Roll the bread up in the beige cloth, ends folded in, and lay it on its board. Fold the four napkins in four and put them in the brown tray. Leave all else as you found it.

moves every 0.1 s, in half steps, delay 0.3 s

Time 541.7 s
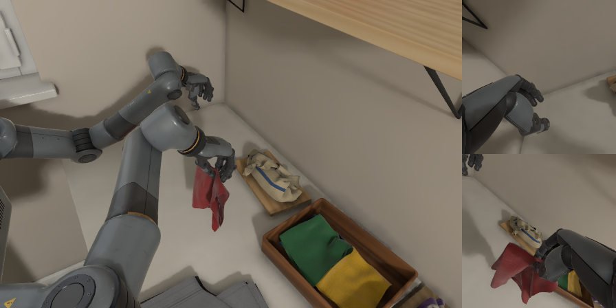C540 R493632393503600501582497557000t518543621i525559624m506559624r487554621e467585286 L480637487512598517443521420037t517480624i526427625m506426624r485426621e392651440

hold
hold
hold
hold
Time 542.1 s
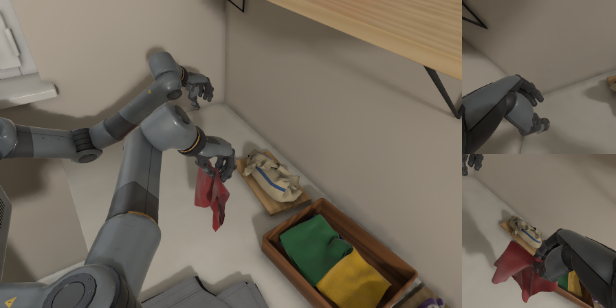C540 R493632393503600501582497557000t518543621i525559624m506559624r487554621e467585286 L480637487512598517443521420037t517480624i526427625m506426624r485426621e392651440

hold
hold
hold
hold
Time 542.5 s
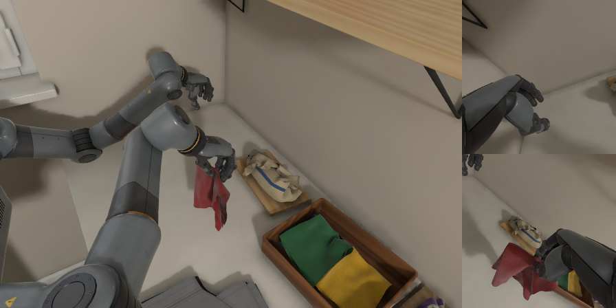C540 R493632393503600501582497557000t518543621i525559624m506559624r487554621e467585286 L480638487512598517443521420037t517480624i526427625m506426624r485426621e392651440

hold
hold
hold
hold
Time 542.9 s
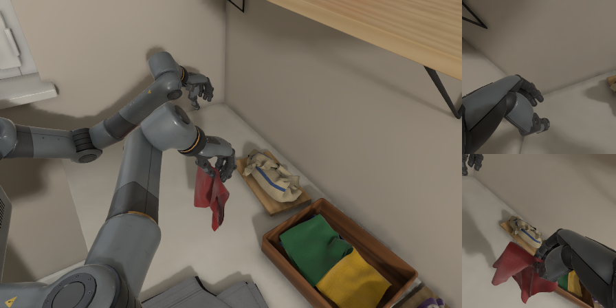C540 R493632393503600501582497557000t518543621i525559624m506559624r487554621e467585286 L480638487512598517443521420037t517480624i526427625m506426624r485426621e392651440

hold
hold
hold
R508498484e497494482
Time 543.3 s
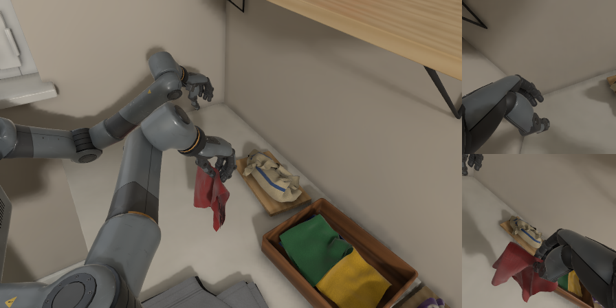C540 R493632393503600501582497557000t518543621i525559624m506559624r487554621e467585286 L480638487512598517443521420037t517480624i526427625m506426624r485426621e392651440

R517494467502500499500e493492468
R521492459
R521494459500498500500
R521494461500498500500
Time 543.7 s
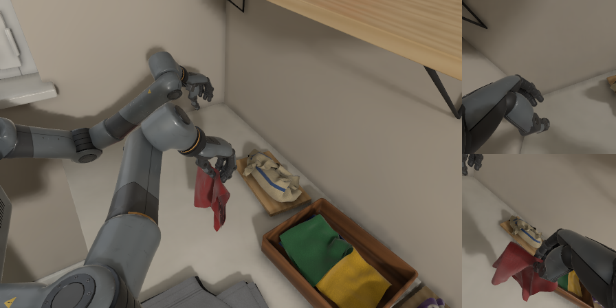C540 R494632392503600501582497557000t518543621i525559624m506559624r487554621e467585285 L480638487512598517443521420037t517480624i526427625m506426624r485426621e392651440

R521496461
R521494461
R521492461502498499500
R521494461
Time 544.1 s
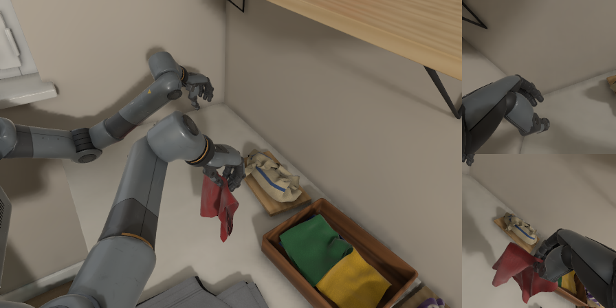C540 R499631383503600502582496557000t518543621i525559624m506559624r487554621e465585276 L480638487512598517443521420037t517480624i526427625m506426624r485426621e392651440

R521496461
R521494461
R522494463e485494471
R525496463500498497500e485494474
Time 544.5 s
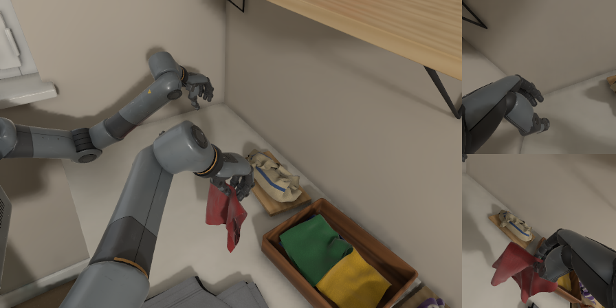C540 R504629374504600503581495558000t518543621i525559624m506559624r487554621e462585269 L480637487512598517443521420037t517480624i526427625m506426624r485426621e392651440

R526496465
R526498465500500500500
R527498467
R529500465
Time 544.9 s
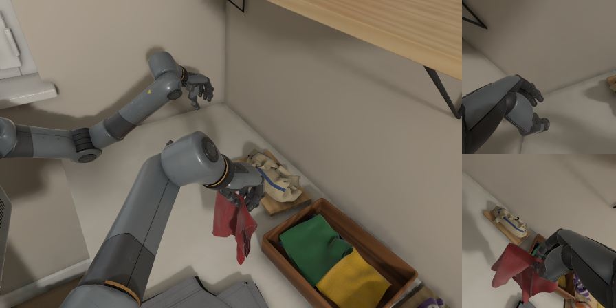C540 R509628366504600503581494558000t518543621i525559624m506559624r487554621e459585262 L480638487512598517443521420037t517480624i526427625m506426624r485426621e392651440

R529500465
R529500465
R529500468502500499500
R529500468
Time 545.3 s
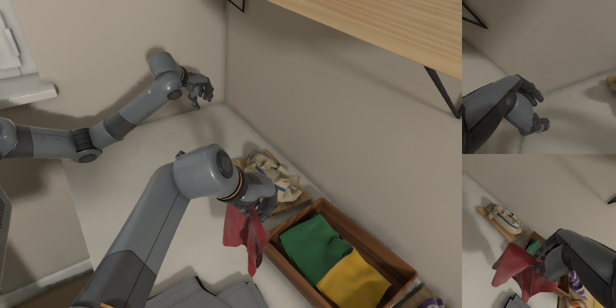C540 R516628358504600503581495558000t518543621i525559624m506559624r487554621e457585257 L480637487512598517443521420037t517480624i526427625m506426624r485426621e392651440

R529500465
R529498465
R529498465
R529500465e494496492
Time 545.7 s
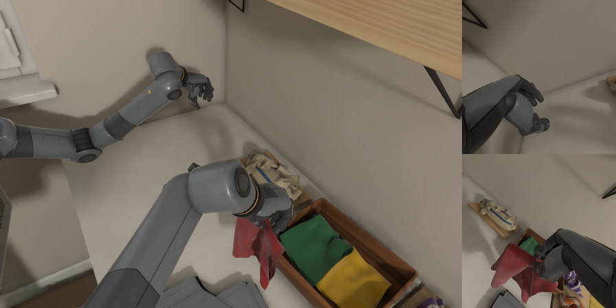C540 R521628352505600504581494558000t518543621i525559624m506559624r487554621e455586255 L480637487512598517443521420037t517480624i526427625m506426624r485426621e392651440

R529502468e492492493
R529500468e495500494
R527498467500500497500e497506492
R529498465e494500492
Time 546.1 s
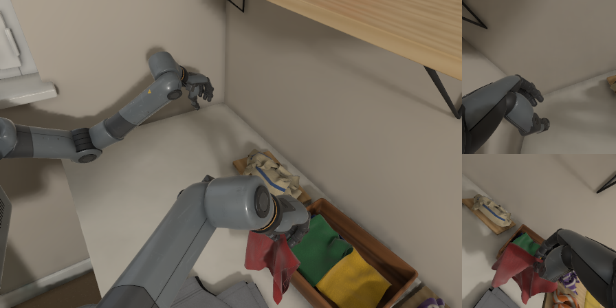C540 R529628343505600504581494559000t518543621i525559624m506559624r487554621e454585252 L480637487512598517443521420037t517480624i526427625m506426624r485426621e392651440

R529500465
R530500467
R529502468
R526504468
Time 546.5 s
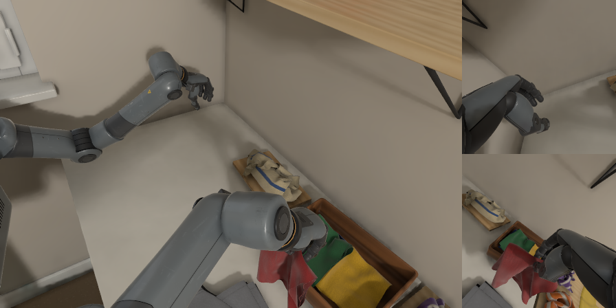C540 R534628337506600504581493559000t518543621i525559624m506559624r487554621e453586251 L480638487512598517443521420037t517480624i526427625m506426624r485426621e392651440

R524508469
R521514471
R517522477
R512530483
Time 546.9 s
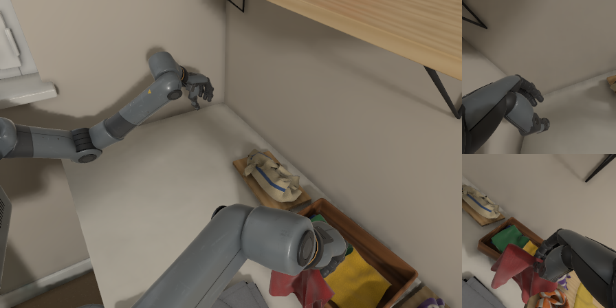C540 R540629330506600504581493559000t518543621i525559624m506559624r487554621e453587251 L480638487512598517443521420037t517480624i526427625m506426624r485426621e392651440

R506536491
R502542496
R502540499
R500526500
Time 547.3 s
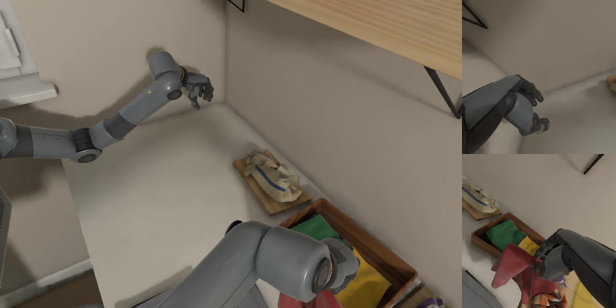C540 R544633325506600504581493559000t518543621i525559624m506559624r487554621e453588250 L480637487512598517443521420037t517480624i526427625m506426624r485426621e392651440

R498508501
hold
hold
hold
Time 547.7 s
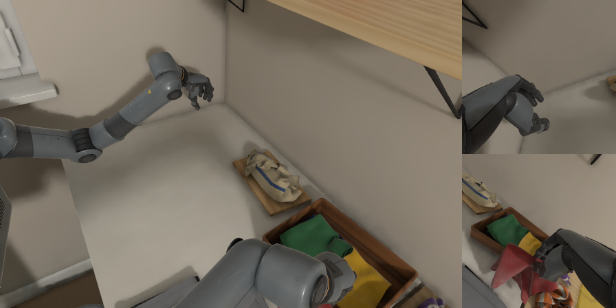C540 R545641324506600504581493559000t518543621i525559624m506559624r487554621e453591250 L480638487512598517443521420037t517480624i526427625m506426624r485426621e392651440

hold
hold
hold
hold
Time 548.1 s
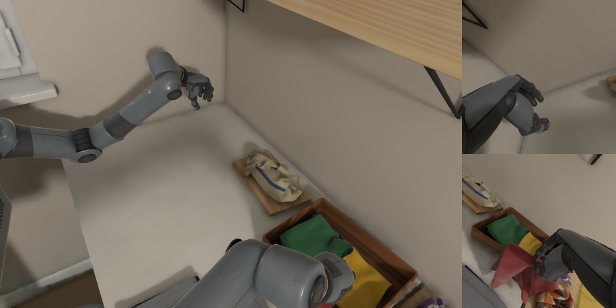C540 R545641324506600504581493559000t518543621i525559624m506559624r487554621e453591250 L480637487512598517443521420037t517480624i526427625m506426624r485426621e392651440

hold
R513504507
R525506516502500499500
R529508521
R529510521502500496500
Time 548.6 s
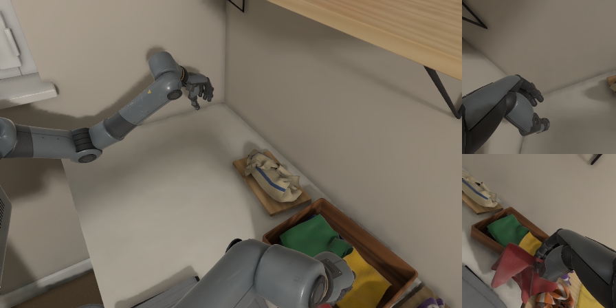C540 R545641324506600504581493558000t518543621i525559624m506559624r487554621e453591250 L480638487512598517443521420037t517480624i526427625m506426624r485426621e392651440

R527510519
R526508518502500496500e517502525
R527508519502500496500
R527508519504500495500
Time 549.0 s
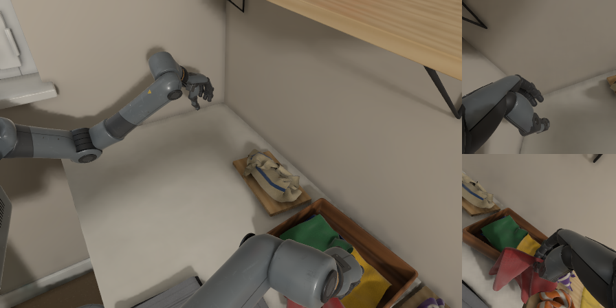C540 R551643328507600505581491559000t518543621i525559624m506559624r487554621e457593255 L480638487512598517443521420037t517480624i526427625m506426624r485426621e392651440

R527510519504500495500
R527510519504500495500
R527510519504500495500
R525512519504500495500
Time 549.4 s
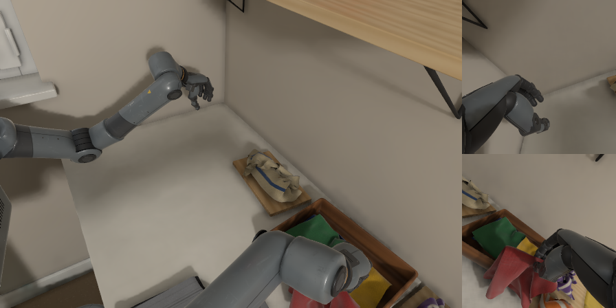C540 R557645333510599507580488558000t518543621i525559624m506559624r487554621e461594260 L480638487512598517443521420037t517480624i526427625m506426624r485426621e392651440

R525512519505500494500
R526512518504500492500
R526514518504500492500
R525516519505500494500
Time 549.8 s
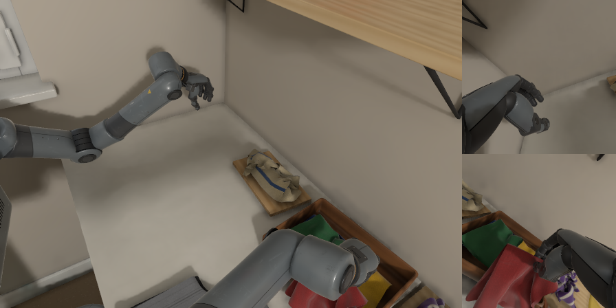C540 R563648337513599510580484558000t518543621i525559624m506559624r487554621e464597266 L480638487512598517443521420037t517480624i526427625m506426624r485426621e392651440

R525516519507502492500
R525518516506502491500
R524520515504500492500
R522520516504500492500
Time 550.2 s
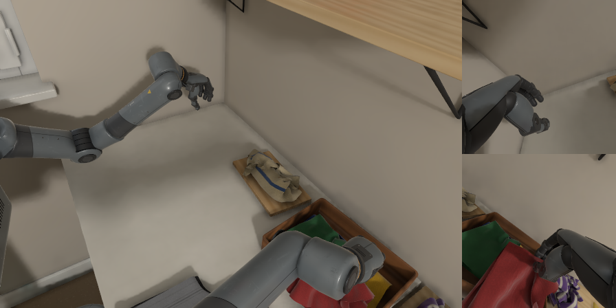C540 R568651341518598513579478558000t518543621i525559624m506559624r487554621e466601271 L480637487512598517443521420037t517480624i526427625m506426624r485426621e392651440

R522520516507500492500
R522522516507500492500
R521524514506500491500
R520526513504500492500
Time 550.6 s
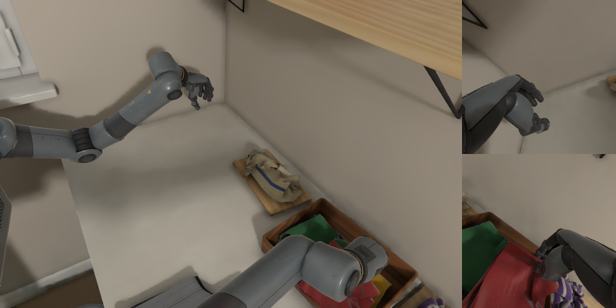C540 R574655345523596517578471556000t518543621i525559624m506559624r487554621e468606276 L480637487512598517443521420037t517480624i526427625m506426624r485426621e392651440

R520526513504500492500
R518526514505500494500
R518528514505500494500
R516526511505500494500
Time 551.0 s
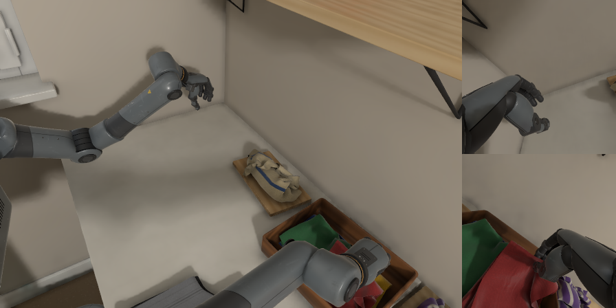C540 R579660348529593521576465555000t518543621i525559624m506559625r487554621e469611282 L480638487512598517443521420037t517480624i526427625m506426624r485426621e392651440

R510516507
R504504502500502497500
hold
hold
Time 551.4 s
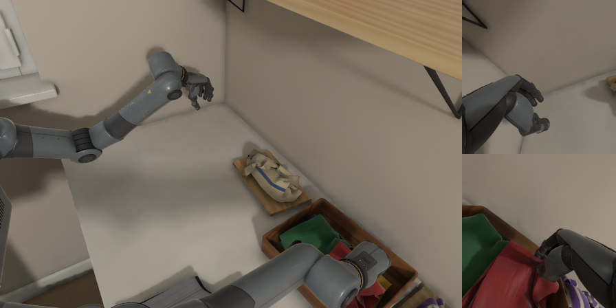C540 R583666352533591525574459554000t518543621i525559624m506559624r487554621e469616290 L480638487512598517443521420037t517480624i526427625m506426624r485426621e392651440

hold
R503506500503500498500
R504510502505498494500
R504512502505498494500
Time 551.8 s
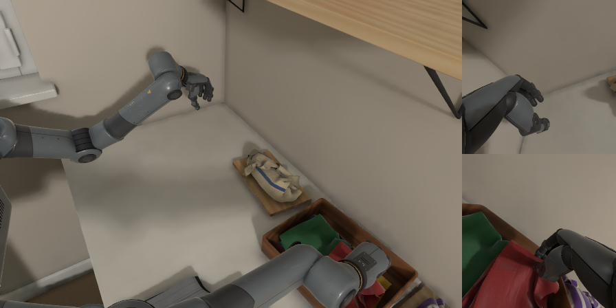C540 R583666352534591525574458553000t518543621i525559624m506559624r487554621e469617291 L480637487512598517443521420037t517480624i526427625m506426624r485426621e392651440

R505510504505500494500
R504512502504500492500
R504512502504500492500
R503508500504500495500
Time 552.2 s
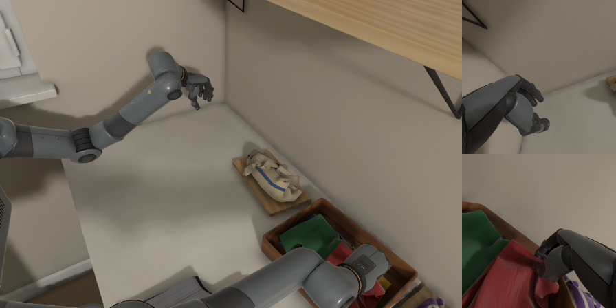C540 R584668352537589528572454552000t518543621i525559624m506559624r487554621e469619292 L480638487512598517443521420037t517480624i526427625m506426624r485426621e392651440

hold
hold
hold
hold
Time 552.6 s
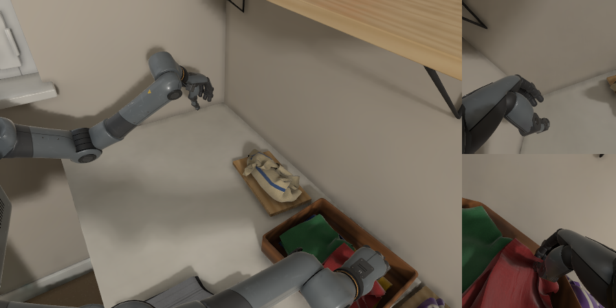C540 R585670353541586530569449551000t518543621i525559624m506559624r487554621e469622293 L480638487512598517443521420037t517480624i526427625m506426624r485426621e392651440

R501500502502500499500t501510496i499490496m500495498
R504498505503500498500t500502499i500495498m500498499r500504500
R504498505503500498500t499489502i500504500m500505500r499510500
R504498505502500496500t499489503i500503501m500503500r499508500
R505498506502500496500t499484502i501510501m500508500r499509500
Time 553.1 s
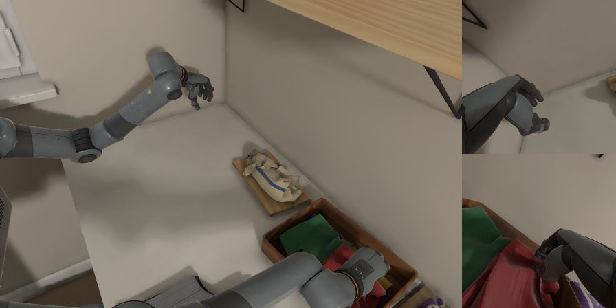C540 R585670353542585531569448550000t518543621i525559624m506559625r487554621e469622293 L480637487512598517443521420037t517480624i526427625m506426624r485426621e392651440

R506496505502500496500t500494501i500504500m500502500r500503500
R505494504503500498500t500492500i501507500m500506500r499507500
R505492504503500498500m500505500
R505488504
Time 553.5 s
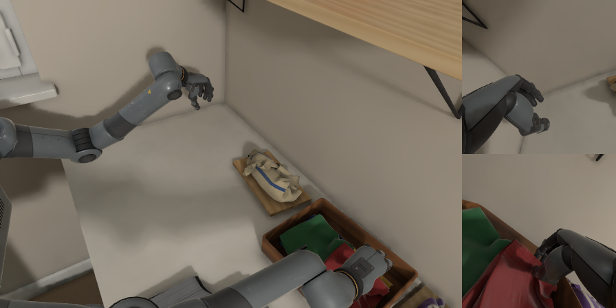C540 R586670354544584532568445549015t517531623i525563625m506563624r486563621e468623296 L480637487512598517443521420037t517480624i526427625m506426624r485426621e392651440

R504484505
R505478504
R505474504497500502500
R502466503496500505500
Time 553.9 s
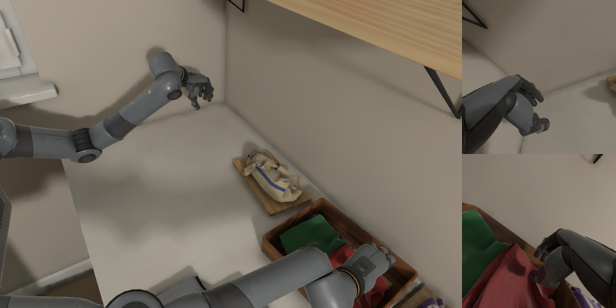C540 R588668355546582534567443548029t517524623i526569625m506570624r485570621e468623299 L480638487512598517443521420037t517480624i526427625m506426624r485426621e392651440

R498456501495500506500
R491452492493500510500e509458456
R485448487491500514500
R474448479488500517500
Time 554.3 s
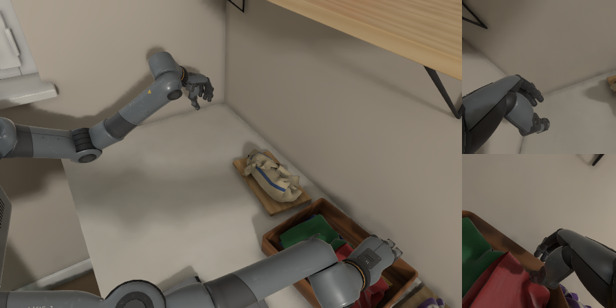C540 R589662356544584533568445549030t517524623i526570625m506570624r485570621e469620301 L480638487512598517443521420037t517480624i526427625m506426624r485426621e392651440

R465448477488500517500
R460452470487500520500
R460460470489500518500
R474474482493500510500
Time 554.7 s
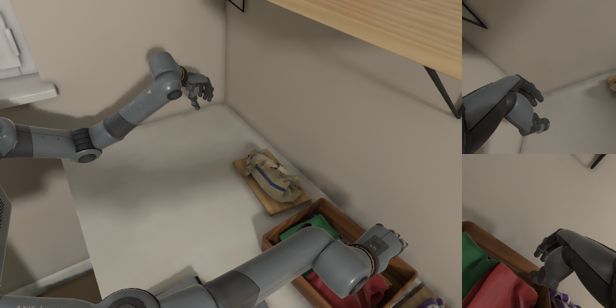C540 R585652353536590526572456553030t517524623i526570625m506570624r485570621e470610290 L480638487512598517443521420037t517480624i526427625m506426624r485426621e392651440

hold
R498500501
hold
hold
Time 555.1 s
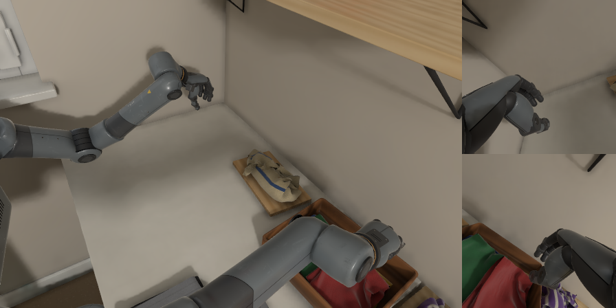C540 R577644347525595518577469556030t517524623i526570625m506570624r485570621e469602280 L480637487512598517443521420037t517480624i526427625m506426624r485426621e392651440

hold
hold
R500500503
hold
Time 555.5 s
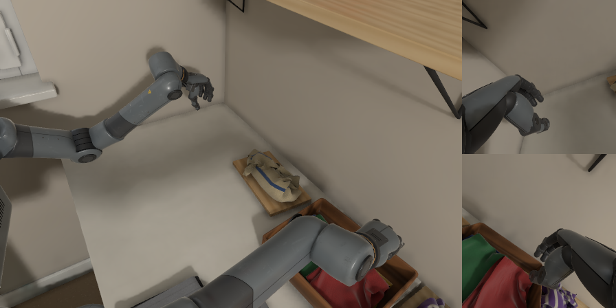C540 R577644347525595518577469556030t517524623i526570625m506570624r485570621e469602280 L480638487512598517443521420037t517480624i526427625m506426624r485426621e392651440

hold
R500498500
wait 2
R484490499500500503500t500498500i500503500m500502500r500502500 L500498500t500502500i500497500m500498500r500498500
R468482497496498505500t500497500r500503500e489476468 L497496500t500503500r500497500
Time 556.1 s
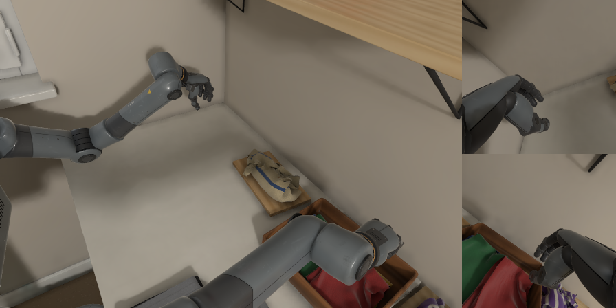C540 R577644347525595518577469556030t517524623i526570625m506570624r485570621e469602280 L480637487512598517443521420037t517480624i526427625m506426624r485426621e392651440

R460478498495498504500t500495500i500504500m500504500r500504500e489472466 L496494498t500504500i500495500m500496500r500496500
R460480498496498505500t500498500i500502500m500502500r500502500 L497492500i500498500m500498500r500498500
R462480496496498505500t500496500i500504500m500505500r500504500 L500494500t500505500i500496500m500495500r500496500
R463480498496498505500t500498500i500502500m500502500r500502500 L499496498t500502500i500498500m500498500r500498500
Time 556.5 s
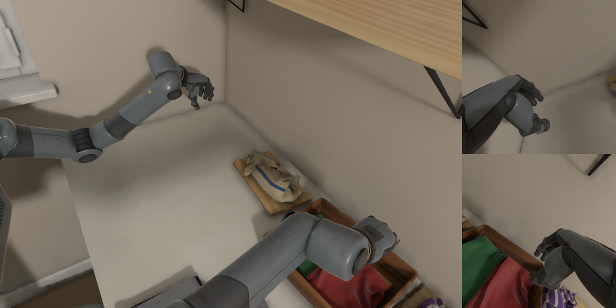C540 R573642347523596517577472557034t517522623i526572625m506572624r485572621e468600277 L480637487512598517443521420041t517482624i526425625m506425624r485424621e392651440

R462480499496498505500t500495500i500505500m500505500r500505500 L497496500t500505500i500495500m500495500r500495500
R462478499496498505500t500498500i500502500m500502500r500502500 L497494500t500502500i500498500m500498500r500498500
R462482499496498505500t500494500i501505500m500505500r500505500 L497494500t500506500i501495500m500495500r500495500
R460486500t500498500i500502500m500501500r500502500 L499494498t500502500i500498500m500498500r500498500
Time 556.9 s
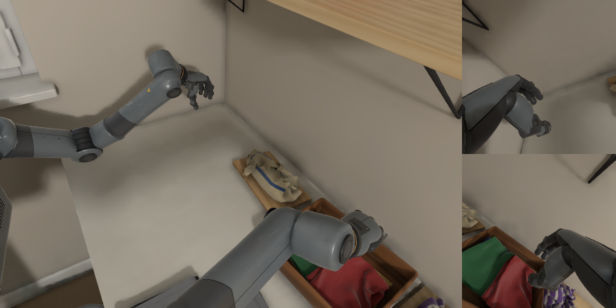C540 R564637347519597515577476558041t516518623i526576625m506576624r485576621e465595270 L480636487512598517443521420049t517486624i526421625m506420624r485421621e393651440

R460488500498498504500t500494500i501506500m500506500r499506500 L499496498t500506500i501494500m500494500r499494500
R459490499t500498500i500502500m500502500r500502500 L497494500t500502500i500498500m500498500r500498500
R457492500500498503500t500493500i501506500m500507500r499507500 L497494500t500506500i501494500m500494500r499494500
R456492501500498503500t500498500i500502500m500502500r500502500e486484478 L499494498t500502500i500498500m500498500r500498500
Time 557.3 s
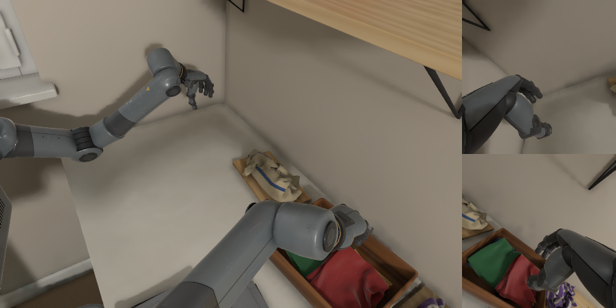C540 R555634346517598513577479560050t516514623i527580625m506580625r484580621e463592265 L479635487512598517443521420057t516490624i527417625m506416624r484416621e393650441

R458492502498496501500t500493500i501506500m500507500r499507500 L499496498t500506500i501494500m500494500r499494500
R458494502498496501500t500498500i500502500m500502500r500502500 L497496500t500503500i500498500m500497500r500497500
R458496502498498504500t501493500i501507500m500507500r499506500 L497496500t500506500i501495500m500494500r499494500
R458494502498498504500t501497500i500502500m500502500r500502500 L500494500t501503500i500497500m500497500r500497500
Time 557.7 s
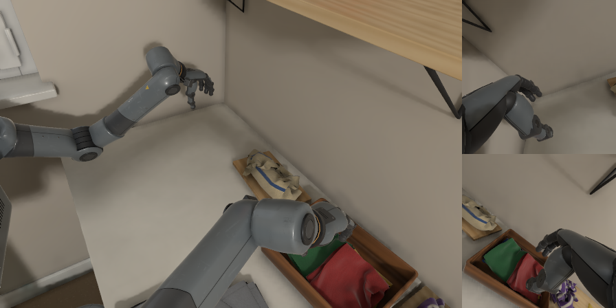C540 R545631346515598512576481562062t516508623i527586625m506586625r484586621e458589258 L479633487512598517443521420068t516495624i527411625m506411624r484411621e393650441

R456494501t500493500i501507500m500507500r499507500 L500494500t501505500i501494500m500495500r500495500
R457494500498498501500t500497500i500502500m500502500r500503500 L497494500i500497500m500497500r500497500
R457492503498496501500t500493500i501507500m500507500r499507500 L496494498t500505500i500495500m500495500r500495500
R458492502498496501500t500497500i500503500m500503500r500503500 L499494498i500498500m500497500r500497500
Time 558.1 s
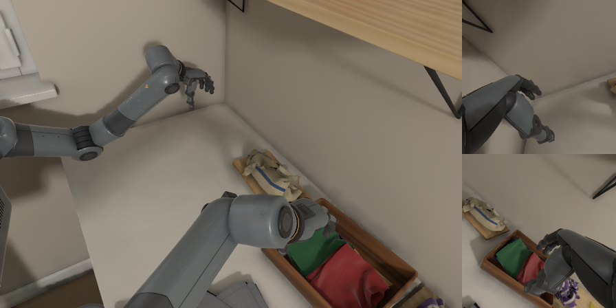C540 R537631347513598511576483563072t517503624i528591625m506591625r483591621e456588255 L479633487512598517443521420078t517500624i528406625m506406624r483406621e393649441

R458494502t500494500i501506500m500507500r499506500 L500496500t500505500i500496500m500495500r500495500
R458494502500498503500t500497500i500503500m500503500r500503500 L497496500m500497500r500497500
R457494500498496504500t500494499i501505499m500506500r499506500 L497494500t500504499i500496499m500495500r500495500
R456494501t500497499i500502499m500503499r500503500 L499494498m500497500r500498500
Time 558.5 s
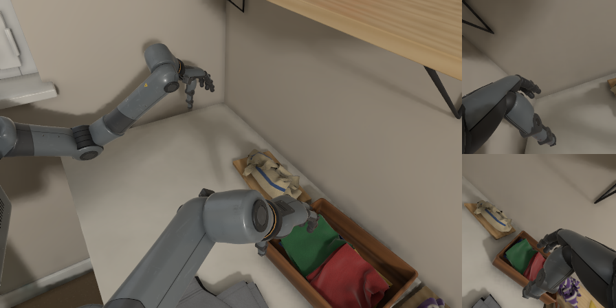C540 R527629347513599510575484565085t517496624i528597625m506597625r483597621e453587251 L478631486512598517443521420089t517506624i528401625m506401625r483401621e393649441

R458492502498498501500t500495499i501505499m500506500r499506500 L499494498t500504499i500496499m500495500r500496500
R461494502498498501500 Lm500497500
R476496501
Rt501499500
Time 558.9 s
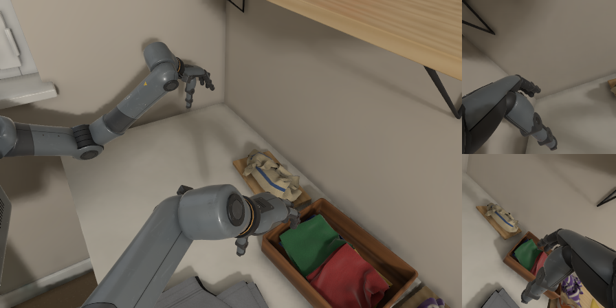C540 R518628347511599510574485566096t516491623i529602625m506603624r482603621e449586247 L478630486512598517443521420096t517510623i529398625m506396625r482396621e394649441

R500500500i500501500 L500500500
hold
hold
hold
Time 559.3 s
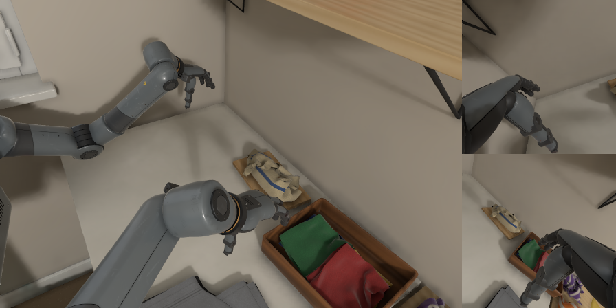C540 R514627347510599509573486567096t517488622i529606623m506607625r482607621e448585246 L478630486512598517443521420096t517513622i529394623m506393625r482393621e394648441

L498498501
hold
hold
L499498498
hold
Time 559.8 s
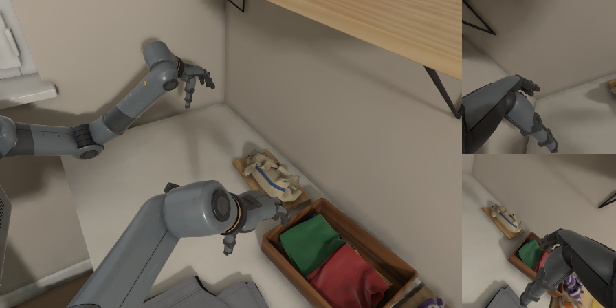C540 R514627347510599509573486567096t517487622i529606623m506607625r482607621e448585246 L478630486512598517443521420096t517513622i529394623m506393625r482393621e394648441

hold
hold
hold
hold
hold
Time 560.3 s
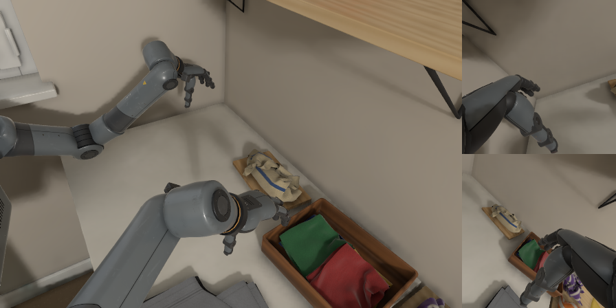C540 R514627347510599509573486567096t517487622i529606623m506607625r482607621e448585246 L477630486512598517443521420096t517513622i529394623m506393625r482393621e394648441

hold
hold
hold
hold
